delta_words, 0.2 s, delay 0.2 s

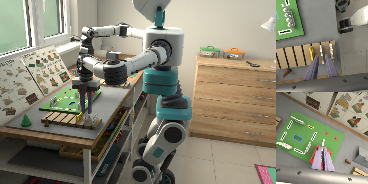R -359 459 1600, -25 97 -4, -16 0 99, 5. L -236 550 1206, 0 100 0, 98 0 -20, 24. Base. Camera 641, 2 34 94, 100 -5 0

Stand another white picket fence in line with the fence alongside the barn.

R left 47 down 23 near 60 cw 16 close 5 L right 0 tipaway 0 B500500500
